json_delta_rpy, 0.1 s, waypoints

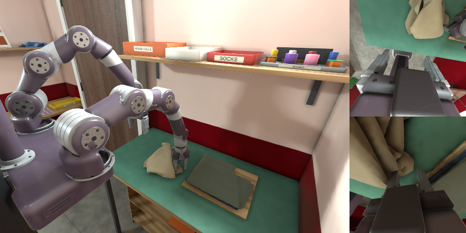R 517 -215 39, -1 -1 -100, 74 -67 0, 48. L 414 -14 279, 0 0 -100, 0 -100 0, 94. Base. Camera -112 -598 717, 75 50 -43, 56 -83 1

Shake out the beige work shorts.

{"right": {"position": {"x": 0.0, "y": 0.0, "z": -16.0}, "rotation": {"roll": -0.1, "pitch": -0.1, "yaw": 0.0}}, "left": {"position": {"x": -0.6, "y": -0.7, "z": 0.0}}, "base": {"forward": 0.0, "left": -0.7, "turn_left": 0.0}}
